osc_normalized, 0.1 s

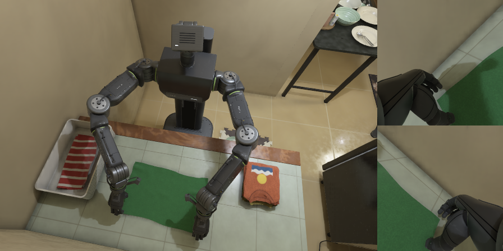R 692 -166 905, -1 0 -100, 100 -2 -1, 52, tips 13 7 104, 18 71 105, 3 72 105, -11 72 102, -22 70 93. L 720 174 903, -2 0 -100, -100 3 2, 52, tips 13 -7 104, 17 -71 105, 3 -72 105, -11 -72 102, -23 -74 92. Base. Camera 760 122 1909, -46 -7 -89, -18 98 2

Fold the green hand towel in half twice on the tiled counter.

[0.010, 0.005, -0.006, -0.001, 0.008, -0.009, -0.29, 0.000, 0.000, 0.000, 0.000, 0.000, 0.000, 0.000, 0.000, 0.000, 0.000, 0.000, 0.000, 0.002, -0.020, 0.000, 0.004, 0.001, -0.001, 0.000, 0.000, 0.000, -0.29, 0.000, 0.000, 0.000, 0.000, 0.000, 0.000, 0.000, 0.000, 0.000, 0.000, 0.000, 0.000, 0.000, 0.000, 0.000, 0.000, 0.000, 0.000]
